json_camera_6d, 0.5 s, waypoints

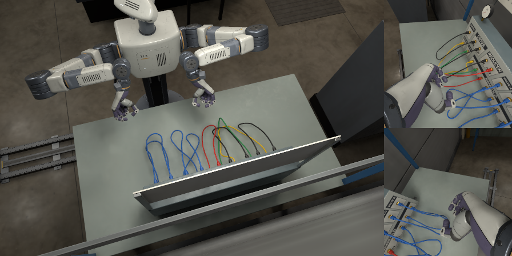R -264 -42 1183, 52 70 49, -85 46 26, 14, tips 17 26 106, 17 68 108, 6 43 74, -10 40 67, -22 39 60. L 44 -90 1225, -21 90 39, -88 0 -47, 15, tips 17 -26 106, 17 -68 108, 6 -43 74, -10 -40 66, -21 -39 59. Base. Camera 1350, 2 -39 -92
{"right": {"position": [-0.264, -0.042, 1.183], "rotation": [0.042, 0.550, -0.834, -0.852, 0.455, 0.257], "gripper": 0.014, "thumb": [0.017, 0.026, 0.106], "index": [0.017, 0.068, 0.108], "middle": [0.006, 0.043, 0.074], "ring": [-0.010, 0.040, 0.067], "little": [-0.022, 0.039, 0.060]}, "left": {"position": [0.044, -0.090, 1.225], "rotation": [0.421, 0.445, -0.790, -0.882, -0.002, -0.471], "gripper": 0.015, "thumb": [0.017, -0.026, 0.106], "index": [0.017, -0.068, 0.108], "middle": [0.006, -0.043, 0.074], "ring": [-0.010, -0.040, 0.066], "little": [-0.021, -0.039, 0.059]}, "base": [0.000, 0.000, 0.000]}

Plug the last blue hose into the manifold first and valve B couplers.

{"right": {"position": [-0.263, -0.042, 1.183], "rotation": [0.042, 0.549, -0.835, -0.853, 0.454, 0.256], "gripper": 0.014, "thumb": [0.017, 0.026, 0.106], "index": [0.017, 0.067, 0.108], "middle": [0.006, 0.043, 0.075], "ring": [-0.010, 0.040, 0.067], "little": [-0.021, 0.039, 0.059]}, "left": {"position": [0.054, -0.124, 1.228], "rotation": [0.422, 0.451, -0.787, -0.878, -0.013, -0.478], "gripper": 0.015, "thumb": [0.017, -0.026, 0.107], "index": [0.017, -0.068, 0.108], "middle": [0.006, -0.043, 0.074], "ring": [-0.010, -0.040, 0.065], "little": [-0.021, -0.039, 0.059]}, "base": [0.000, 0.000, 0.000]}
